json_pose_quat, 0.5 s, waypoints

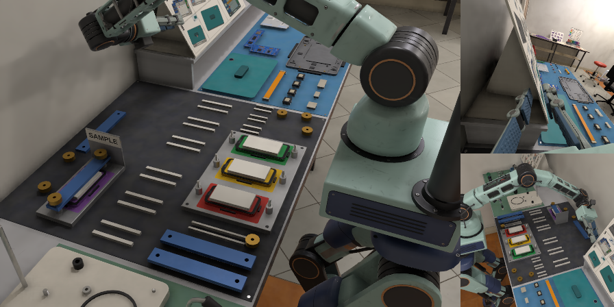R 630 -303 982, -13 -95 -27, -87 -3 50, 24. Base. Camera 22 748 1477, 30 -73 -62, -92 -38 0
{"arm": {"position": [0.630, -0.303, 0.982], "rotation": [0.545, 0.667, -0.435, 0.261], "gripper": 0.024}, "base": [0.000, 0.000, 0.000]}

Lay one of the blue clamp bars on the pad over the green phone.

{"arm": {"position": [0.628, -0.146, 0.960], "rotation": [0.330, 0.727, -0.582, 0.156], "gripper": 0.046}}
